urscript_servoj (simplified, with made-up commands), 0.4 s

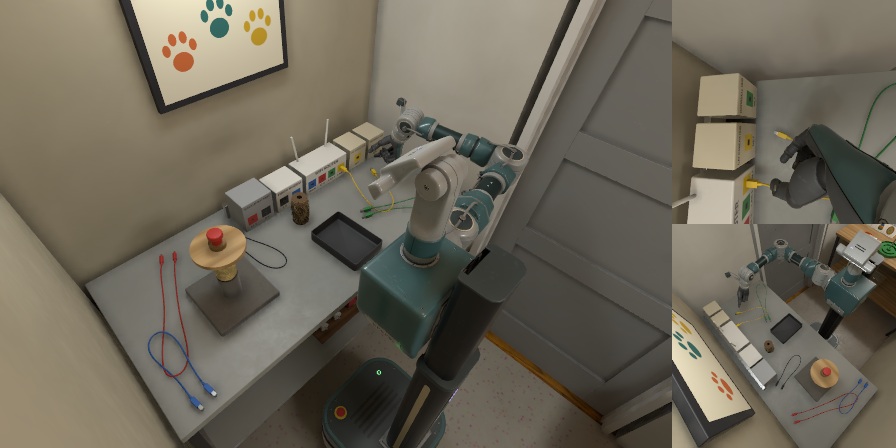R joints 102 87 -97 100 -97 71 -39, 537 -446 135, 67 45 -59, -18 -67 -72, 13, tips 15 27 125, 15 67 125, 7 43 74, -10 40 66, -21 39 60. Torso joints 608. Base. Camera -169 475 961, 48 -49 -73, -70 -71 2
servoj([1.7820, 1.5157, -1.6939, 1.7458, -1.6969, 1.2365, -0.6800])
rq_move(220)
set_thumb([0.015, 0.027, 0.125])
set_index([0.015, 0.067, 0.125])
set_middle([0.007, 0.043, 0.074])
set_ring([-0.010, 0.040, 0.066])
set_little([-0.021, 0.039, 0.060])
set_torso([0.608])
set_base([0.000, 0.000, 0.0000])

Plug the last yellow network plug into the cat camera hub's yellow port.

servoj([1.7530, 1.4325, -1.7138, 1.8914, -2.0393, 1.4177, -0.3949])
set_thumb([0.015, 0.026, 0.124])
set_index([0.015, 0.068, 0.126])
set_middle([0.007, 0.043, 0.075])
set_little([-0.022, 0.039, 0.059])
set_base([0.000, 0.000, 0.0003])
